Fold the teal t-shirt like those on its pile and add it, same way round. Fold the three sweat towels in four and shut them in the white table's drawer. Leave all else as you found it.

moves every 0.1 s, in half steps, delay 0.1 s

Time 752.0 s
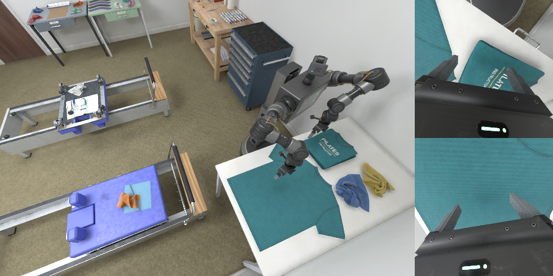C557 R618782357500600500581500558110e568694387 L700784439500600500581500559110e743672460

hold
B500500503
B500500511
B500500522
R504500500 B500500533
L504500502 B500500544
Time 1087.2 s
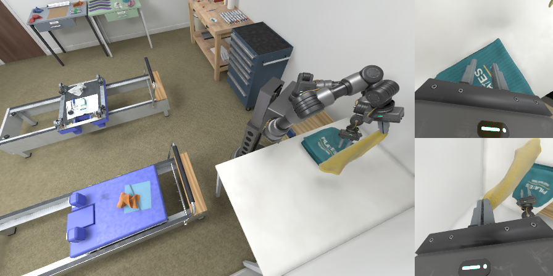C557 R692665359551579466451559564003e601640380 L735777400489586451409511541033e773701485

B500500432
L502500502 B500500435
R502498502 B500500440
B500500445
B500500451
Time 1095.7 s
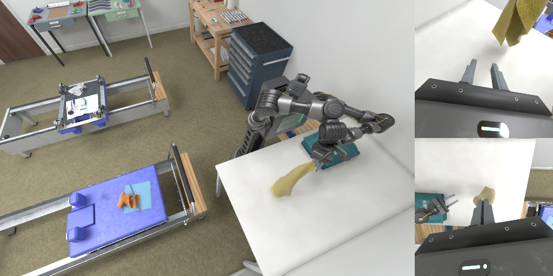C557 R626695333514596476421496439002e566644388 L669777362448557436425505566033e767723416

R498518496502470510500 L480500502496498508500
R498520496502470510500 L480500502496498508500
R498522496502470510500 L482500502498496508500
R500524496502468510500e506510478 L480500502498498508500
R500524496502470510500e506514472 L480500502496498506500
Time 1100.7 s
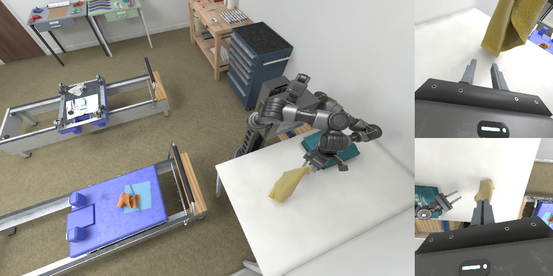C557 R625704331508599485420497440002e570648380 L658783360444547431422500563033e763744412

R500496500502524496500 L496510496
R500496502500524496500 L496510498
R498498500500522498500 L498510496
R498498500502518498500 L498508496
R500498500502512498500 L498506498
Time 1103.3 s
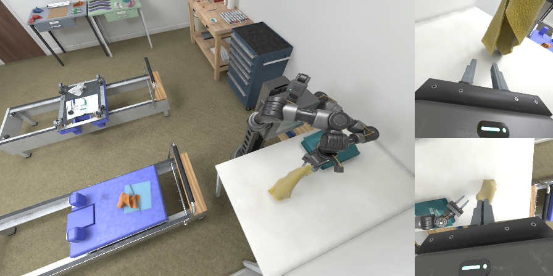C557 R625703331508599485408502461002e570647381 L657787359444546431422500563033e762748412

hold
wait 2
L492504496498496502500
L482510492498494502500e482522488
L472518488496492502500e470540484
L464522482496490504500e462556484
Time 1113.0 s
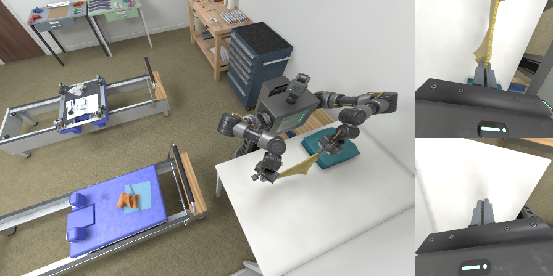C557 R570736330506600494427508568002e521669377 L659736369480597491460500592003e726670411

R502498502494464496500 L500500500502500494500
R502498500494464496500 Le482484508
R502500500494464496500e480522496 L500500500502500496500e482480512
R502500502494464496500 L500498502502502496500e482478514
R502500502494466496500 L500498502502502494500
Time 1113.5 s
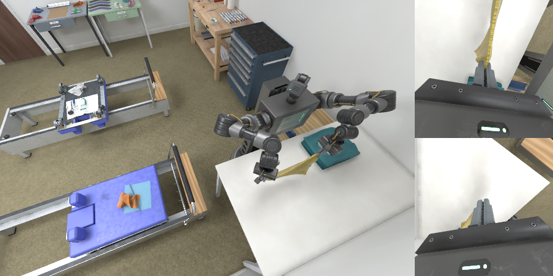C557 R571735330512599491410514541002e517672378 L659736369483598493460500592003e722667412

R502500500494466494500
R502500500494466496500 L502500500502500496500
R502500500492464496500e484520498 L502500500502500496500
R502498500492464496500e482526494 L500500500502500494500
R500500502492466494500 L500500500500500494500
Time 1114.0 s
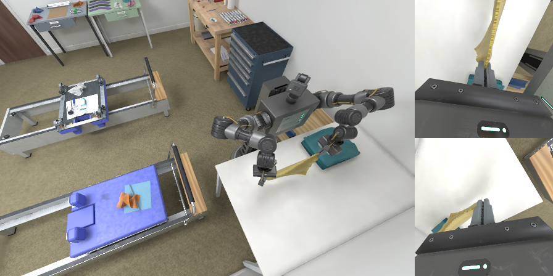C557 R571736330518598490402519510002e512677378 L659736369487599495461500592003e718665413

R500500502492466496500 L500500500500500494500
R502500500490466496500 L500500502500500496500
R504498500490466496500 L502498502500500496500
R502498500490466496500 L502500500500500496500
R500498502490466496500e486528494 L500500500500502494500
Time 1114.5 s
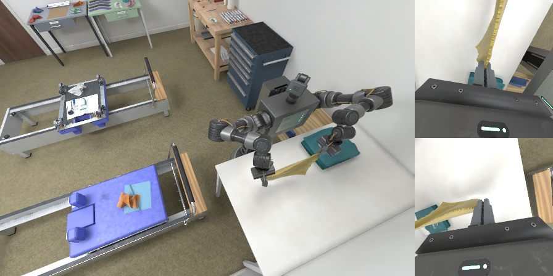C557 R572736330526596489405523478002e508682378 L659736369492600495460502592003e714663413

R500500500492466494500 L498500500500502494500e482488510
R498502500492466494500 L500498500500500494500e482484514
R500500500490464496500 Le484484512
R502498502490466496500 L502500502500500496500
R502498502492466496500 L502500502500500494500
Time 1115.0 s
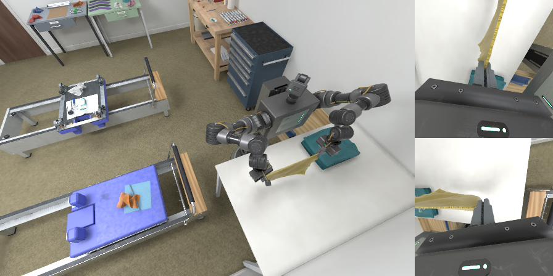C557 R571736330533594490418524448002e505688377 L659735368497600495460503592003e710660415

R500500500492464496500 L502500502500500494500
R498500500490464496500 L500500500500500494500
R500500500490466496500e492520496
R500500502490466496500 L500498500500500496500
R500500502490466496500 L502498502502500494500
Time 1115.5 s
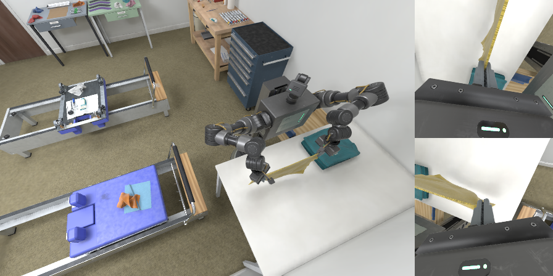C557 R571735330539592494439521424002e503691377 L659736369501600495460505592003e706659415

R500498500488468496500
R498500500488468494500 L500500500502502496500
R498500500488466494500 L502500500502502494500
R500500500486466496500 L502500500502500494500
R500500500486466496500 L502500502502500494500
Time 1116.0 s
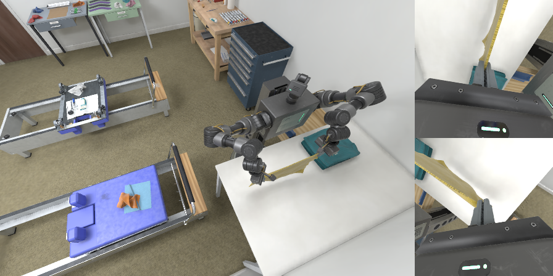C557 R571736331545589497465515407002e502694377 L660735369505600497461505592003e702658416

R498500502486466496500 L502500502
R498500500488466496500 L502500502502500496500
R498500500488468496500 L502502500502500494500
R498500500486468496500 L502502500502500494500e476492508
R496500500486466494500 L502500500502500494500e478488512
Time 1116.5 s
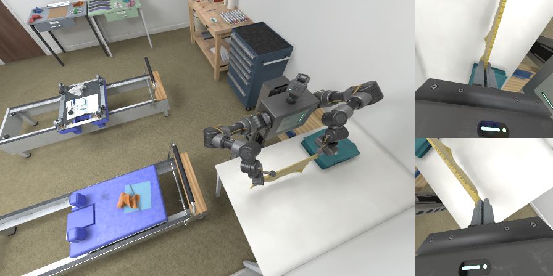C557 R571736331549587501494504400002e501696376 L660736369510600499461505592003e698658416

R496500502486466494500 L500498502502500494500e478490510
R498500502488468496500 L502500502e480494506
R498500500488468498500 L504502502502500496500e484498504
R498500498490472498500 L504500502502500496500
R498500498492480498500 L504500500500500496500
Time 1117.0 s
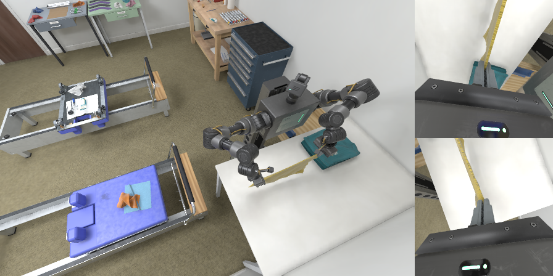C557 R570736331552585506524492403002e501697376 L660736369514599501461505592003e693656417

L502500500
hold
hold
R500498500498500502500
hold
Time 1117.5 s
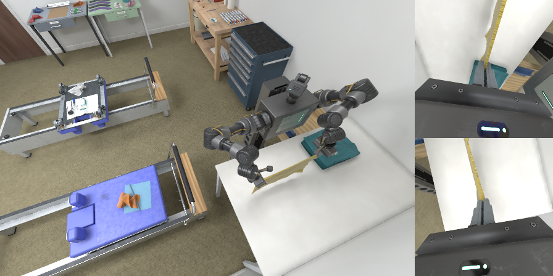C557 R570736331553585508532488406002e501696376 L660736369516599501461506592003e691656418

hold
hold
hold
hold
hold
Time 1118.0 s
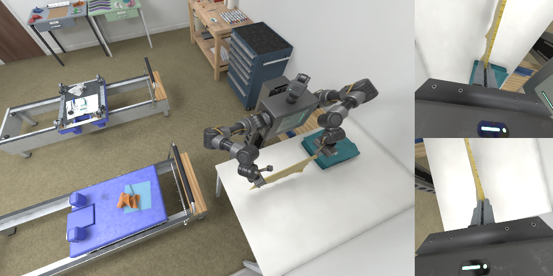C557 R570736331553585507532488406002e501696376 L660736369516599501461506592003e691656418

hold
hold
R496502508502498502500 L498504508
R494506518 L494510516
R492510526502496504500 L490520524
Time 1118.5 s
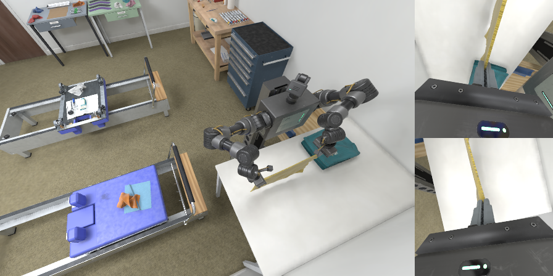C557 R570736331552585508533488406002e501696376 L659736369516599501461506592003e691656418

R490514532504492506500 L488526530498502500500
R490520532504492506500 L488532530
R492524528502494506500 L490536528498500500500
R492526522 L492540522498500500500
R492528516500498502500 L492542516
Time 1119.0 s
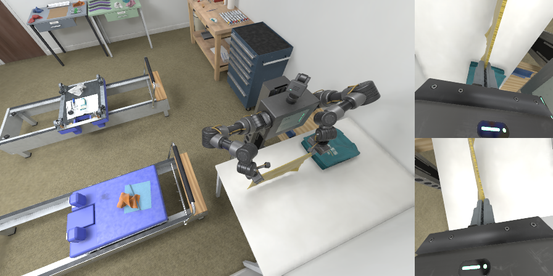C557 R568741338549586512538492408002e499698378 L656743376516599499461507592003e695658415

R496532506 L496544508498500500500
R500536496498498500500 L502542498
R506536484 L508538486
R512534476500500500500e506514482 L514534476
R514528468e512510474 L516530468
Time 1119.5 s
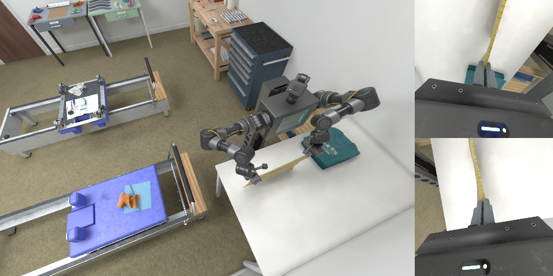C557 R567749339549587513539491408002e497704378 L656754376516599498461508592003e696663410

R514526464e514506474 L516526464
R514522462 L514522464
R514520462 L516520464
R516518462 L516520462
R516520462 L518520462
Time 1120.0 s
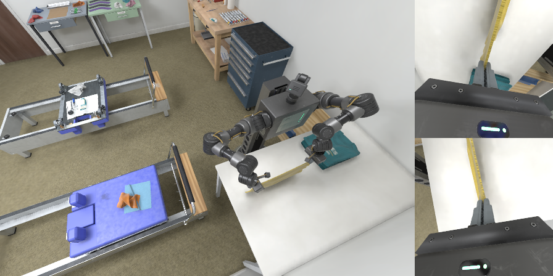C557 R571756330549586513539492408002e501704372 L660761367516599498461508592003e696669405

R516522462 L518524464
R514524464 L516526464
R514526466 L514526466
R512526468e520508474 L514526468
R510522472 L512522474
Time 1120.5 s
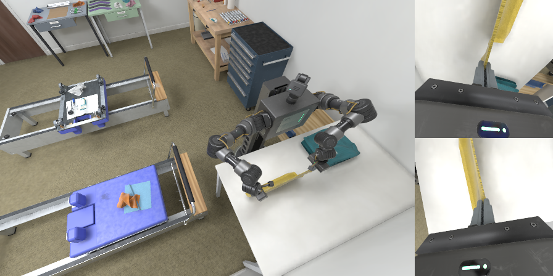C557 R575762320549586513539492408002e507702365 L664767358516599498461508592003e695674400

R506516480 L508516482
R504508490 L504508490
hold
hold
hold
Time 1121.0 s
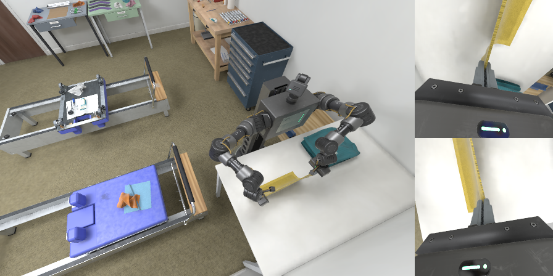C557 R577766316549586513539491408002e510703362 L665771353516599498461508592003e695678398

hold
hold
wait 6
L502500500
R502506496498500500500 L504506498498502498500
R506514488 L504512494
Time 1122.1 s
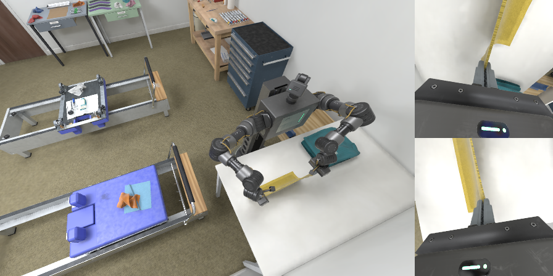C557 R577766316549586512539491408002e510703362 L665771353516599498461508592003e695678398

R510524480498500500500e508518484 L506522488498500498500
R512530474496500498500 L508530482496500498500
R512536472496500498500 L510534482494500498500
R512536474494500498500 L510534484494500498500
R514536478 L510534484494500498500
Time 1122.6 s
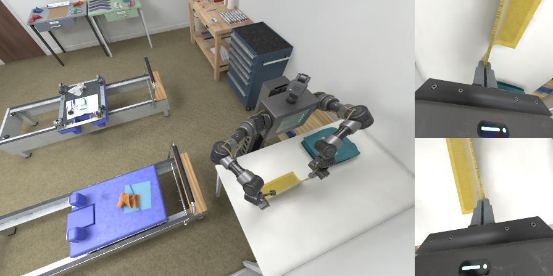C557 R580773311550586510539489408002e512707358 L667777350517598495461511592003e694681395

R512536478494500498500 L510534484
R510538478494500498500 L508536484494502500500e512536482
R510540478494500498500 L508536482492502500500e516536482
R510540480494500498500 L510538484492500500500e514532484
R510540482494500498500 L512536484494500500500e516534484
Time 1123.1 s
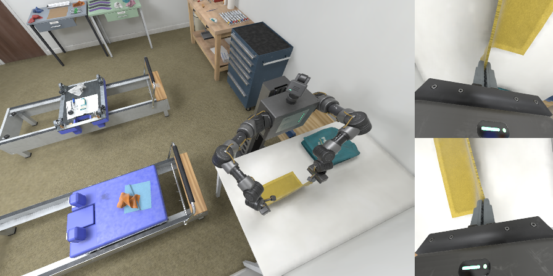C557 R583783305551586507538484409002e515711355 L669787346518598490462516591003e696689391

R508540484494500498500 L510538486492500502500e522540484
R506540486492500498500 L506538490492502502500e522536488
R498532504490500496500 L498532506488502502500
R488522522488500496500 L490520522486502502500
R482514536488500496500 L486512534486502502500
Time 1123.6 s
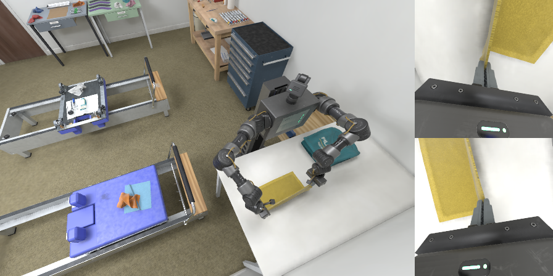C557 R585793301553585502538478410002e515716353 L671796343517597484462522590003e701698388

R482512540490500496500 L484510538486502502500
R484514540490500496500 L486514536486502502500
R484516536490498496500 L488516534488502502500
R482518536488498496500 L486516534488502502500
R482518536488500496500 L486516534486502502500
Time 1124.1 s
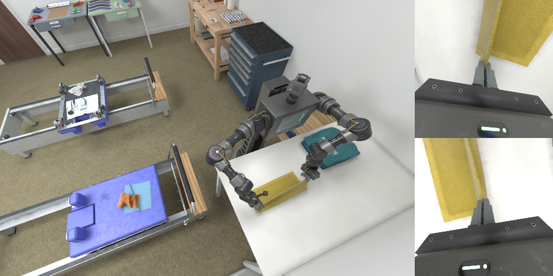C557 R580797311556582494537469413002e504722363 L667800352514595472463532587003e703698388

R484520536490500496500 L486518534488502502500
R484522536492500496500 L488522534490502500500
R484524534492500496500 L488524532490502500500e484524490
R484526532492500496500 L488524532490502502500e490536488
R484528532492500498500 L488524532490502502500e488538488
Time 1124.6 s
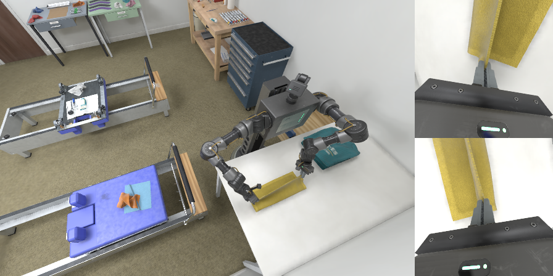C557 R576803320560579488536460416002e495729374 L663805360513592462465540584003e700701386

R486530532494500498500 L488524530492502500500e472526492
R484530532494500498500 L488524528492502500500
R484530530494500498500 L488524528494502500500
R486524524 L490520524494502500500
R490518518496500500500 L496514518
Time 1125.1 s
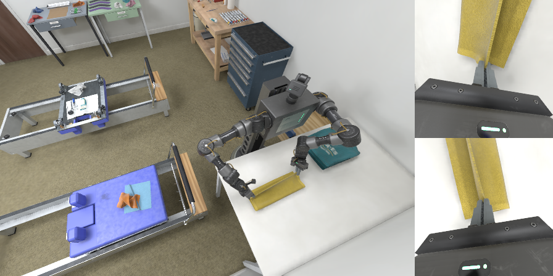C557 R572810328562577483535454418002e490733383 L659811368511589455466546582003e694709384

R494510508 L500508508
hold
hold
hold
R500500500502502502500
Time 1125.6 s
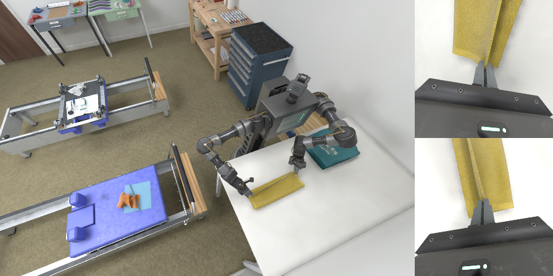C557 R571813330562576482535453419002e489734385 L659814370510588454466547581003e691711384

R500502502502502506500 L500500502
R500504502504504510500 L498502504
R498506504506504512500 L498504504
R496508506506504512500 L498506504
R496510508506504512500 L498508506
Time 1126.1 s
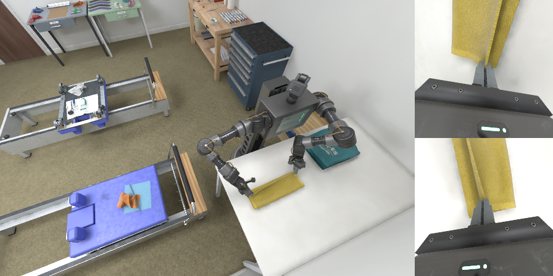C557 R571814331557581483536458417002e490734383 L658814371510588454466547582003e690711384

R496512510504504510500 L496510508
R496514510504502508500 L498510508
R496514510 L498510506
R496512508502502502510 L500506504498498500510
L500502502
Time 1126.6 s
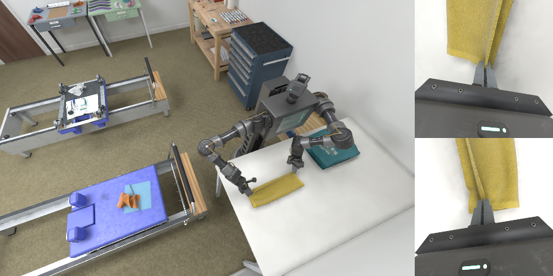C557 R570816333551584484536462415002e491733381 L657817372510588454466547582003e688714383

R496502502500500502516 L500496502500500500517
R498494500 L498494502
R500490500500500500500 L500492502
R500490502 L500492504
R498490502 L498492506
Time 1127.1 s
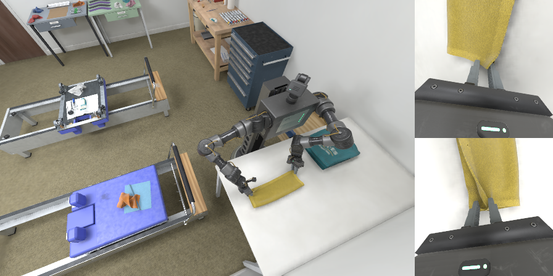C557 R570816334551585484536462415020e490733382 L657816373511588453466547581020e687713384

R496484502 L494488512
R496476504500500500504 L494482516500500500504
R494464504 L492474518e492486504
R492458504 L492468518e500486502
R496470502 L496478512
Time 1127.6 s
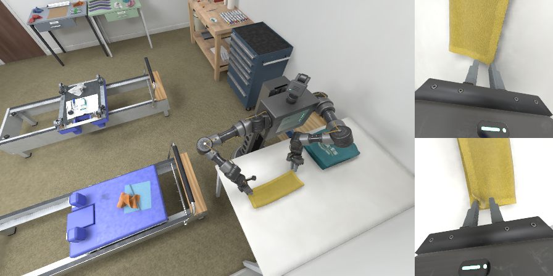C557 R568810334551585484536462415024e489734385 L655811376510588453466547581024e685710384

hold
hold
hold
hold
hold
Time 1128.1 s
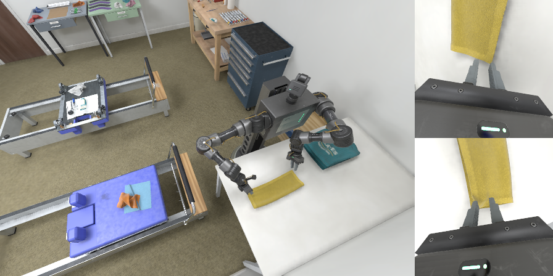C557 R568807334551585484536462415024e488734386 L655809377511588453466547581024e685709385

R508494492504506504500 L504490500502500502500e508484504
R518488480506512508503 L510478498504500504500e526470506
R532480470510518512500 L518466498506500506500e548460508
R540476466512524514506 L526460498508500508503e566462510
R542476466514526516500e556462416 L530458498508500510500
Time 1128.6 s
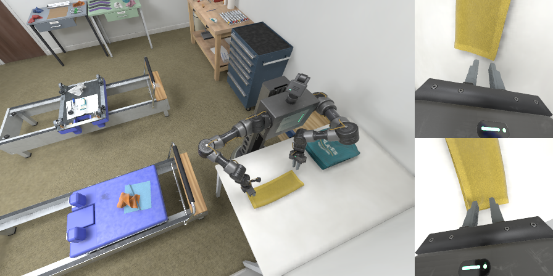C557 R572804330544588484529469409030e492730379 L657804377508590456464544583024e690704386

R540480472514526518500e562464418 L532460498508500510500
R538488482514528516500 L536466498508500508500
R536492488512530514504 L538468498510500506500
R534496496512530512500 L546470500510500504500
R536498502510532508500 L550472500510500504500
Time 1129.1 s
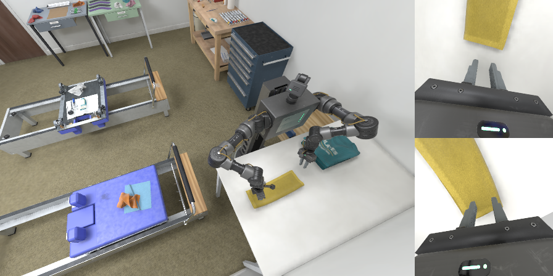C557 R582800325527595486508483402034e507721359 L667795377502593463461534586027e712696390

R536500506510532506500 L558476500510500504500
R538500506510532506503 L564476498510500504500
R540500506510532506500 L568476498510500504500
R542500508508532506500 L568478498510500504503
R540498510510534506500 L570480500510500502500e578492550
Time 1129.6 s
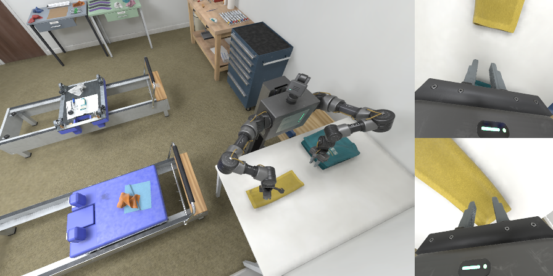C557 R592801326518598488481492402037e522717348 L683788376498596472460525588027e735694399

R536498512510534506504 L570482500512500502500e572490552
R536500514510532504500 L568482500512500502500e566498550
R534502514510532504500 L566484500510500504500e560502550
R532500514508532506500 L560488500508502504500
R532500514508534506503 L556488500508500502500
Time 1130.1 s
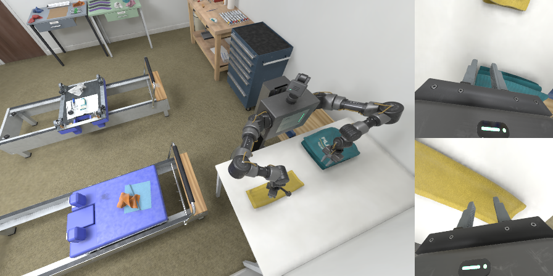C557 R602801329510599493453498412041e536714341 L700784377495598481460516590030e754693413

R530502514506534504500 L554488500508500502500
R528506514506534502500 L550490500508500502500
R526510516506534504500 L548492500508500502500
R526514516504534504503e546496488 L546492500508500502500
R524516516504534504500e540502488 L546492500508500502500
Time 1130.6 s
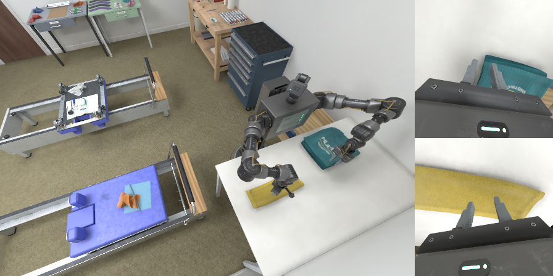C557 R609802333504600496428500430047e548713336 L714781377492599488460508591030e763694422

R524516518504534502500e536506490 L544492500506500502503
R522518520506534502500e538500492 L540492500506500502500
R520520520506532504503e544490494 L538496500506500502500
R516516516504526504500 L532496500506502500500
R512510510502520502500 L524498502504500500500
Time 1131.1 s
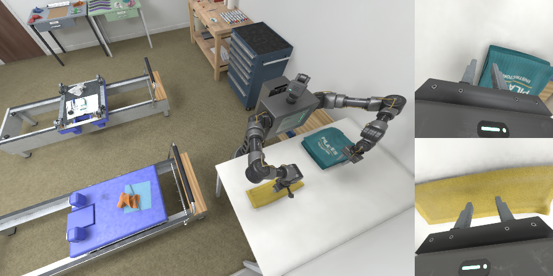C557 R615807338500600500411500455050e559712334 L724780377490599494460502592033e767694428

R506506506 L510500500502500500500
R500502502 L502500500
hold
R500500500500500500500
R500504500
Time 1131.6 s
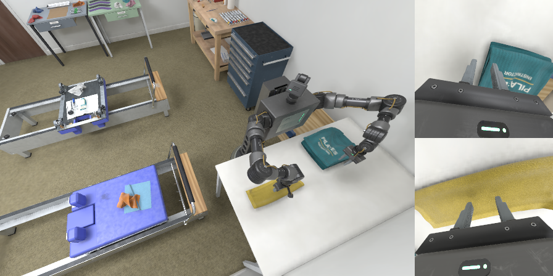C557 R616808339500600500408500460050e561713333 L727779377490599496461500592033e768695429

R498522504
R494540506500498500500
R494534506
R498514502
hold
